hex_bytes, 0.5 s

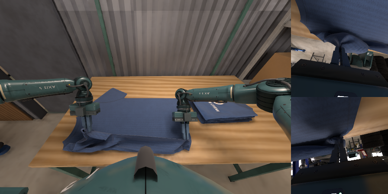R 196 472 223, 0 61 -79, 100 0 1, 4. L -269 423 237, 1 84 -54, 100 0 1, 6. Base. Head 0 43. Camera 1328, 0 68 73, 100 0 0

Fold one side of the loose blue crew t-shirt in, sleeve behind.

8A18197D2800800800F2F9DF8248327FE6DD7F9EFE800800800800800
